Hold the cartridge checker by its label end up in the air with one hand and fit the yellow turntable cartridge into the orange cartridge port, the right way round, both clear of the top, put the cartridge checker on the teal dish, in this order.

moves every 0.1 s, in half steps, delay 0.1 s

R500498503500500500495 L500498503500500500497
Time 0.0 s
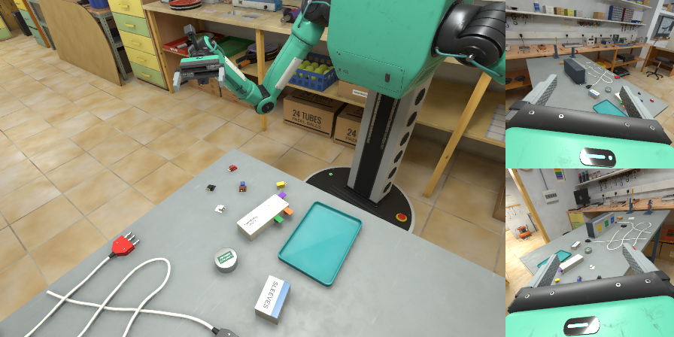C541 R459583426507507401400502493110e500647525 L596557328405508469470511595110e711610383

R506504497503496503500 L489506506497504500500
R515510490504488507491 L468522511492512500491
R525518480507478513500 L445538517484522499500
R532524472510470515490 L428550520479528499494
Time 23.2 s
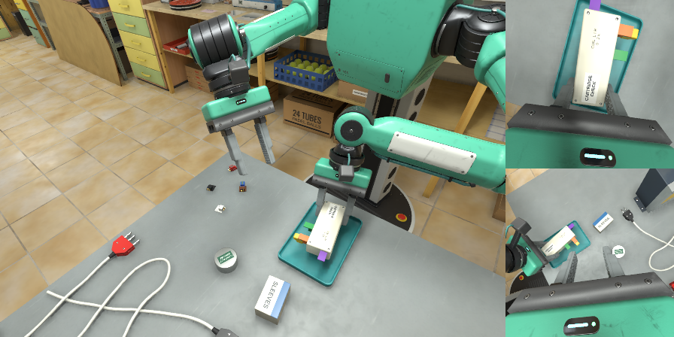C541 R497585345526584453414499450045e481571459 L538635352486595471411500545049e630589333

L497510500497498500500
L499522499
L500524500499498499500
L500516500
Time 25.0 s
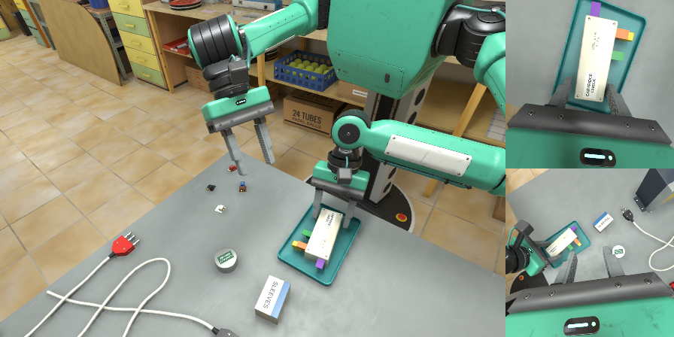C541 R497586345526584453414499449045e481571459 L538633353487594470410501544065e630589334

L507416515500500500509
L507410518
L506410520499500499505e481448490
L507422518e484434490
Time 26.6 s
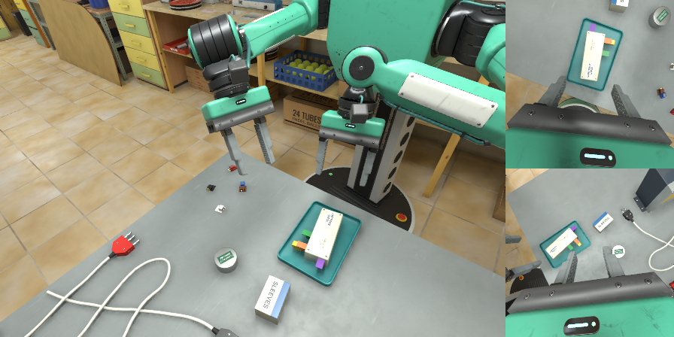C541 R497586345526584453414499450045e481571459 L540608357487594470410502544079e626572331

done
